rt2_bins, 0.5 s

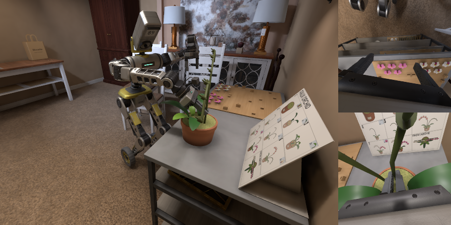R 742 -164 921, 65 42 -63, 50 -86 -7, 7. L 302 279 978, 14 0 -99, 0 100 0, 110. Base. Camera 1086 -712 1244, -64 61 -46, 69 73 0

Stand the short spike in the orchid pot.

0 128 128 115 128 128 128 255 128 128 128 128 128 128 0 128 128 128
